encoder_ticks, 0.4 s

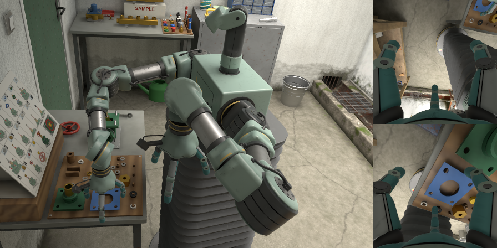R joints 86 0 -111 85 -116 82 -16, 455 67 47, 0 0 -100, -19 -98 0, 128, tips 0 -72 147, 62 36 147, -62 36 147. L joints 121 68 -81 137 -104 134 -35, 278 299 365, 0 0 -100, 50 -87 0, 142, tips 0 82 147, 71 -41 147, -71 -41 147. Torso joints 407. Base. Camera 487 890 967, -29 -77 -57, -95 29 9
3026,2052,786,3019,728,2977,1864,128,0,-72,147,62,36,147,-62,36,147,3421,2820,1123,3601,865,3573,1646,142,0,82,147,71,-41,147,-71,-41,147,407,0,0,2048

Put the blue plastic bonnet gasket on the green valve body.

2992,2045,770,2994,711,2951,1862,128,0,-72,147,63,36,147,-63,36,147,3421,2820,1123,3602,865,3574,1646,142,0,82,147,71,-41,147,-71,-41,147,406,0,0,2048
